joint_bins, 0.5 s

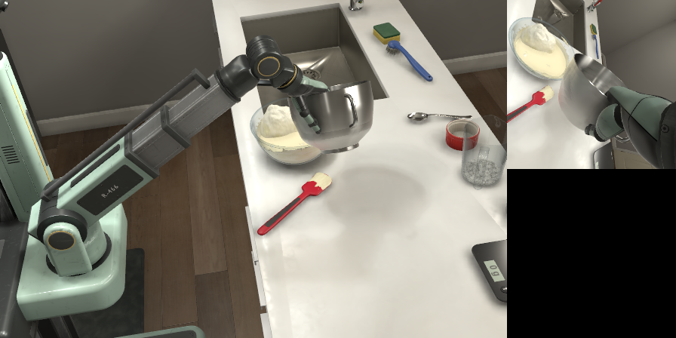R joints -2 123 82 121 6 -87 -54, 667 22 275, 22 -40 -89, 68 72 -16, 0, tips 15 42 124, 21 54 124, 5 59 125, -12 65 122. Torso joints 543. Camera 452 -1147 1150, 4 77 -64, 99 -12 -9

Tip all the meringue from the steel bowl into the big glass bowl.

94 129 119 118 76 143 102 0 128 128 128 128 130 129 128 128 128 128 128 128 128
